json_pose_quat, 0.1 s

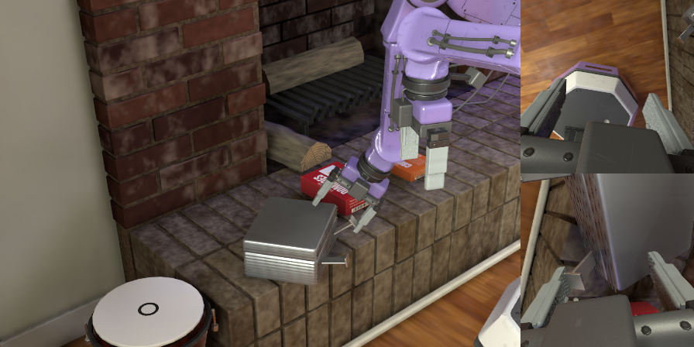R 458 -359 92, 46 -26 -85, 74 -41 53, 94. L 424 -17 370, 0 0 -100, 0 -100 0, 94. Camera 850 971 933, -15 -87 -47, -98 20 -5
{"right": {"position": [0.458, -0.359, 0.092], "rotation": [0.238, 0.830, 0.487, 0.137], "gripper": 0.094}, "left": {"position": [0.424, -0.017, 0.370], "rotation": [0.000, -1.000, 0.000, 0.000], "gripper": 0.094}}

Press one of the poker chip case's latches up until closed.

{"right": {"position": [0.479, -0.370, 0.102], "rotation": [0.151, 0.850, 0.497, 0.090]}}
